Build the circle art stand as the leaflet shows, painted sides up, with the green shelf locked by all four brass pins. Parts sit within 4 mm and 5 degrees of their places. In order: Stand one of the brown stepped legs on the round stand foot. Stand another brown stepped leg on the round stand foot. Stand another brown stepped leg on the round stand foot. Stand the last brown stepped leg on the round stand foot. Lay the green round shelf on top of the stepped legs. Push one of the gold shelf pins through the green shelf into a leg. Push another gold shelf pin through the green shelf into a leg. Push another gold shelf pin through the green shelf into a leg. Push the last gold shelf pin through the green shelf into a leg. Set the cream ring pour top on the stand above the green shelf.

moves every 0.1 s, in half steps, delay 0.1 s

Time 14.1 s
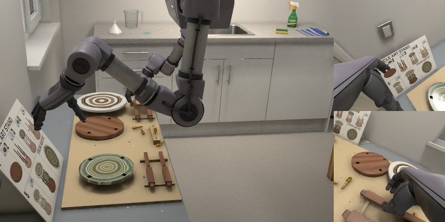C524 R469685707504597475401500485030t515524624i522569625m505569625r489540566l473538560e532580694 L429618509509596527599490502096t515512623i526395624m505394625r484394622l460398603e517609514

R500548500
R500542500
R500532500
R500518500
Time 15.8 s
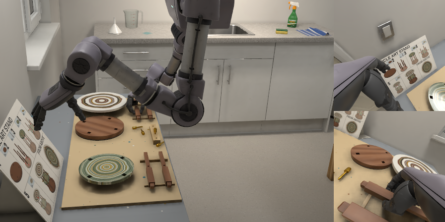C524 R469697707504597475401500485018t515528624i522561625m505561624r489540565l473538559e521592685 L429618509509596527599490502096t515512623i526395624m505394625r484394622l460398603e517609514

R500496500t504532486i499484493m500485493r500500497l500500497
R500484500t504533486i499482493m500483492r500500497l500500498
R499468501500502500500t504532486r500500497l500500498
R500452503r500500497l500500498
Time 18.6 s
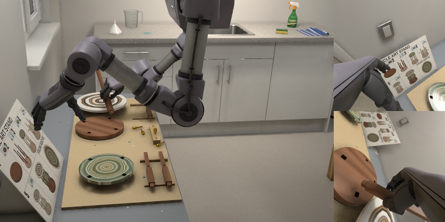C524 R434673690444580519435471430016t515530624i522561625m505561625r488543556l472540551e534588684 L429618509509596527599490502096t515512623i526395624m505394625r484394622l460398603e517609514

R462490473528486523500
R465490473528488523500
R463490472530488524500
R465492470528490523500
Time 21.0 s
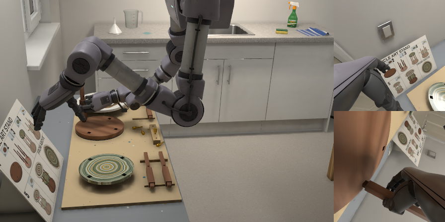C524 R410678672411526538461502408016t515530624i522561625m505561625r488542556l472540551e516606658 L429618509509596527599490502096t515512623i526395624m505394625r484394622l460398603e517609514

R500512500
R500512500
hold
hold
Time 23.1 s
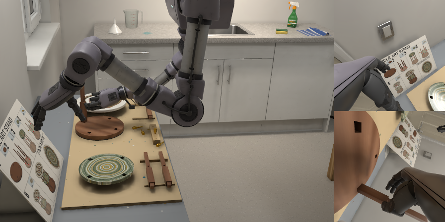C524 R421672670413531538460499408030t515524624i523570626m505570625r489540566l473538559e529603660 L429618509509596527599490502096t515512623i526395624m505394625r484394622l460398603e517609514

R549498530472508480500
R546508536469510477500
R544514536469510477500
R542516537469512477500
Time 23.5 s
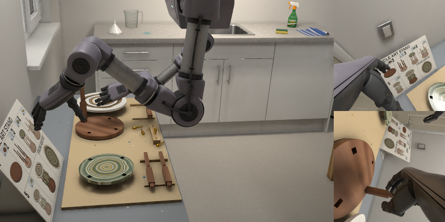C524 R432672675421552534453487413030t515524624i523570626m505570625r489540566l473538559e539596668 L429618509509596527599490502096t515512623i526395624m505394625r484394622l460398603e517609514

R541516538470512479500
R541516538469512477500
R541516541470514476500
R539516540472514477500
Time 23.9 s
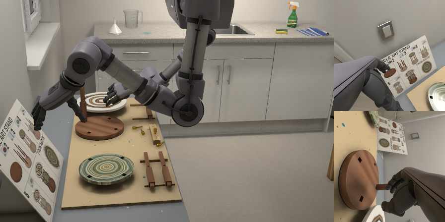C524 R441676683434570527443477421030t515524624i523570626m505570625r489540566l473538559e541591676 L429618509509596527599490502096t515512623i526395624m505394625r484394622l460398603e517609514

R541514538472514477500
R542514540473516476500
R541512538473516476500
R541512538473518476500
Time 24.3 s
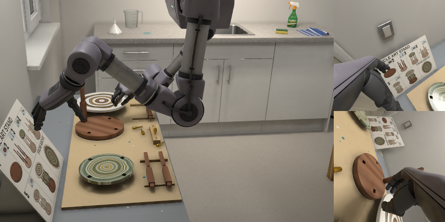C524 R451680691450584518431473433030t515524624i523570626m505570625r489540566l473538559e541586682 L429618509509596527599490502096t515512623i526395624m505394625r484394622l460398603e517609514

R544510538473518476500
R544508538475518474500
R542508537475518474500
R544506538475518474500
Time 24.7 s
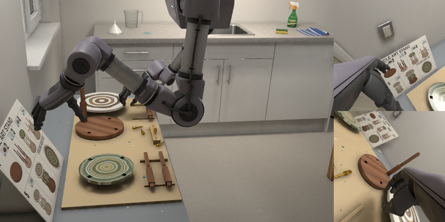C524 R460682698467594506418475448030t515524624i523570626m505570625r489540566l473538559e541582687 L429618509509596527599490502096t515512623i526395624m505394625r484394622l460398603e517609514

R542506537476520476500
R544504538478520474500
R545502537478520474500
R545502537478520474500
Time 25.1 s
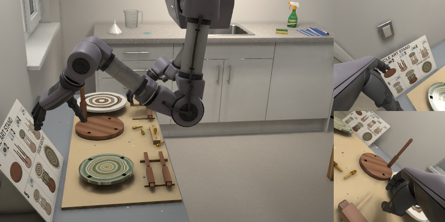C524 R471683706486599491407484466030t515524624i523570626m505570625r489540566l473538559e539578692 L429618509509596527599490502096t515512623i526395624m505394625r484394622l460398603e517609514

R544502533479520476500
R539500528482520476500
R534498526485518479500
R527498521489514483500
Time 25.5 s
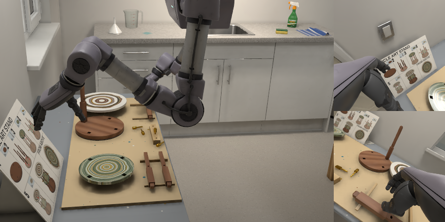C524 R480683711499598479402495480030t515524624i523570626m505570625r489540566l473538559e538577694 L429618509509596527599490502096t515512623i526395624m505394625r484394622l460398603e517609514

R515498513493508490500
R508498506
R503500500499500499500
hold
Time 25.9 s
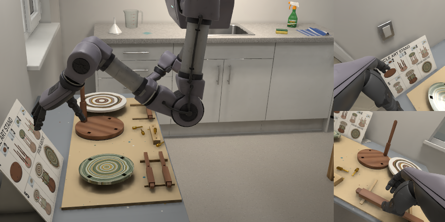C524 R483683713504597474401500485030t515524624i523570626m505570625r489540566l473538559e537576695 L429618509509596527599490502096t515512623i526395624m505394625r484394622l460398603e517609514

hold
R499522501
R499544501
R497554497
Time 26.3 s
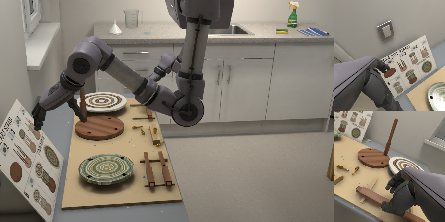C524 R483686714504597474401500485030t515524624i523570626m505570625r489540566l473538559e536577694 L429619509509596527599490502096t515512623i526395624m505394625r484394622l460398603e517609514

R500550497
R500542500
R500532500
R500518500
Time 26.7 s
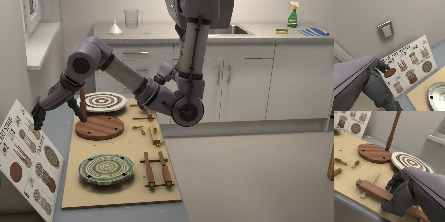C524 R483696713504596474401500485030t515524624i523570626m505570625r489540566l473538559e523591685 L429618509509596527599490502096t515512623i526395624m505394625r484394622l460398603e517609514

hold
hold
hold
Rt500501500i500497500m500498500
Rt500504500i499494500m500495500
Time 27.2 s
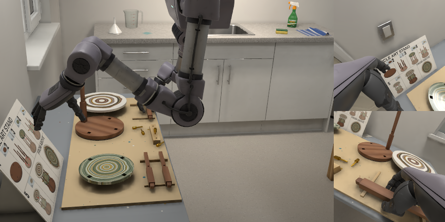C524 R483697713504597474401500485030t515524624i522570626m505570625r489540566l473538559e522591685 L429618509509596527599490502096t515512623i526395624m505394625r484394622l460398603e517609514

Rt500504500i499494500
Rt500504500i499493499m500495500
Rt500504500i499493499m500495500
Rt500499500i500499500m500495500
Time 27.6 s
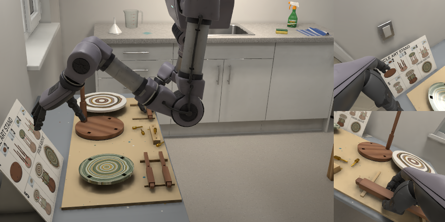C524 R483697713504597474401500485020t515528624i522563626m505564625r489540566l473538559e522591685 L429618509509596527599490502096t515512623i526395624m505394625r484394622l460398603e517609514

Rm500495500
Rt501513497i499493498m500495498r500500499l500500499
Rt503528491i499487496m500490495r500500497l500500497
Rt504537485i499483493m500486492
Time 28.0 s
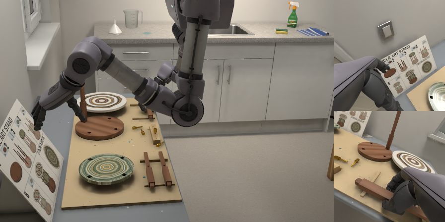C524 R483697713504597474401500485017t515528624i522561625m505561626r489540565l473538559e522591685 L429618509509596527599490502096t515512623i526395624m505394625r484394622l460398603e517609514

R500498500t504535485i499483493m500485492r500500497l500500498
R499484501i498481492m500483491r500500497l500500498
R500466503t505534485l500500498
R501452504500502500500r500500497l500500498
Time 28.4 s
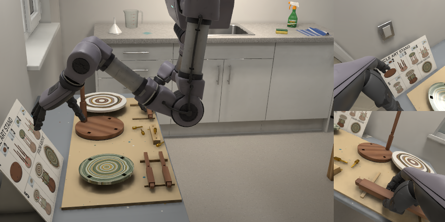C524 R483695713504597474401500485016t514530624i522561625m505561625r489540561l473538555e524590686 L429618509509596527599490502096t515512623i526395624m505394625r484394622l460398603e517609514

R500450500
R500466497r500501497l500501498
hold
hold
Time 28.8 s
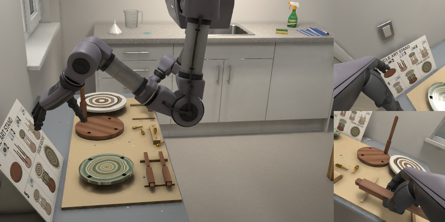C524 R483687713504597474401501485016t514530624i522561625m505561625r488541558l473539553e535580693 L429618509509596527599490502096t515512623i526395624m505394625r484394622l460398603e517609514

Rr500501499l500501498
R500496500
R497484497501502504500
R494472494504506510500r500501499
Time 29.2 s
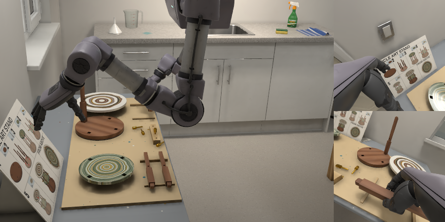C524 R483686713504597474401500486016t514530624i522561625m505561625r488542557l472540551e535580693 L429618509509596527599490502096t515512623i526395624m505394625r484394622l460398603e517609514

R490474496510508518500
R487484496515510524500
R486492494518512527500
R487496493518512524500
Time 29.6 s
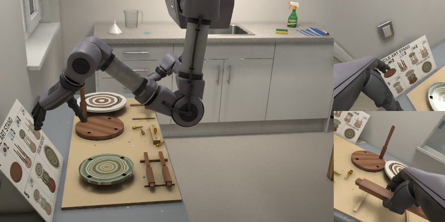C524 R480682713489598482401488491015t514530624i522561625m505561625r488543556l472540551e542574694 L429618509509596527599490502096t515512623i526395624m505394625r484394622l460398603e517609514

R483494491517512523500
R480494489515512521500
R483494489515510518500
R483496489515510516500
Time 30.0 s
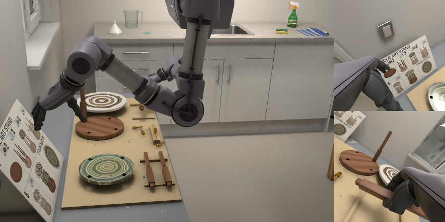C524 R476680711473596495404473497015t514530624i522561625m505561625r488543556l472540551e547574691 L429618509509596527599490502096t515512623i526395624m505394625r484394622l460398603e517609514

R482494487515510516500
R479494484517510514500
R479494484518512513500
R480494483518514510500
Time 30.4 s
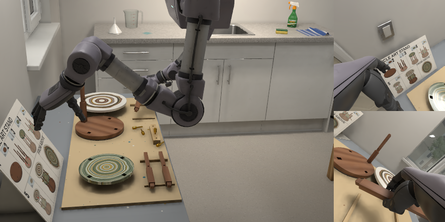C524 R471679709462592510408462501015t514530624i522561625m505561625r488543556l472540551e549574689 L429618509509596527599490502096t515512623i526395624m505394625r484394622l460398603e517609514

R479492482518514507500
R477490480518514507500
R473488479521514504500
R472488477523516503500
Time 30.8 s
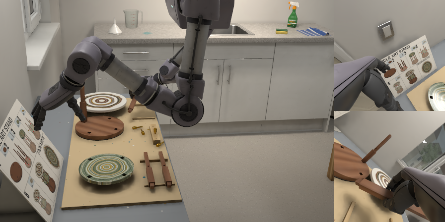C524 R467677706459588525410456505015t514530624i522561625m505561625r488543556l472540551e549574689 L429618509509596527599490502096t515512623i526395624m505394625r484394622l460398603e517609514

R468484476523518500500
R468482473524520496500
R463480472527522493500
R461480469527522490500
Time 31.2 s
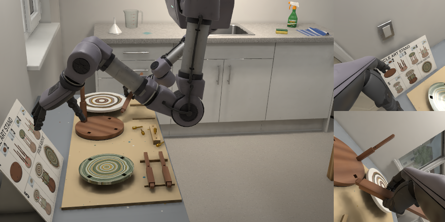C524 R460673701464582545411456509015t514530624i522561625m505561625r488543556l472540551e548577687 L429618509509596527599490502096t515512623i526395624m505394625r484394622l460398603e517609514

R462482467526522486500
R463484472526520483500
R465486473526520480500
R468486476526520478500
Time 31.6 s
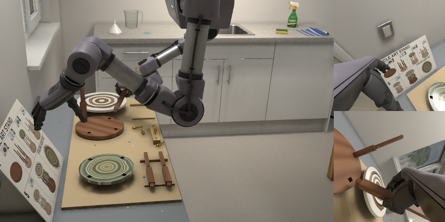C524 R453669696481575564409463516015t514530624i522561625m505561625r488543556l472540551e545585681 L429618509509596527599490502096t515512623i526395624m505394625r484394622l460398603e517609514

R468486476526520478500
R466486472524518476500t506534485
R468490473523518475500
R470492476523518475500
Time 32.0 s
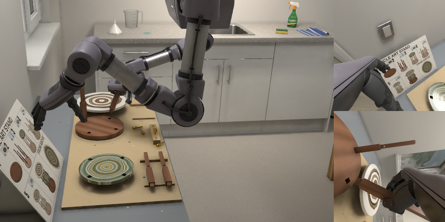C524 R447666691502564577406475524015t515530624i522561625m505561625r488543556l472540551e538595670 L429618509509596527599490502096t515512623i526395624m505394625r484394622l460398603e517609514

R473494479523516475500
R473494479521516473500
R472496480521516473500
R475498480523516475500
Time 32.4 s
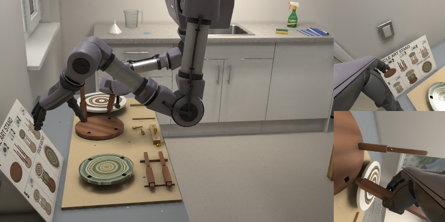C524 R442664687523549584406488532015t515530624i522561625m505561625r488543556l472540551e528604657 L429618509509596527599490502096t515512623i526395624m505394625r484394622l460398603e517609514

R479500482523512477500
R480504486521510479500
R486516491516508485500
R493526496509504492500
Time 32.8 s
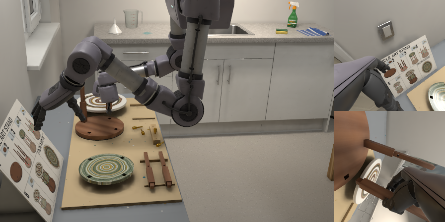C524 R438664684537531588408498539015t515530624i522561625m505561625r488543556l472540551e516609646 L429618509509596527599490502096t515512623i526395624m505394625r484394622l460398603e517609514

R497520497
hold
R500500500
hold
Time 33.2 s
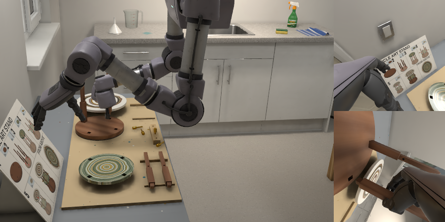C524 R437667683539527588408499540015t515530624i522561625m505561625r488543556l472540551e511610642 L429618509509596527599490502096t515512623i526395624m505394625r484394622l460398603e517609514

hold
hold
R500514500500500497500
R500528500500500494500
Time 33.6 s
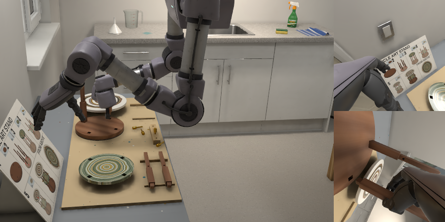C524 R438668683538527588408499540015t515530624i522561625m505561625r488543556l472540551e511610643 L429618509509596527599490502096t515512623i526395624m505394625r484394622l460398603e517609514

R500528500499500496500
R499518501
R499512501
R500512500
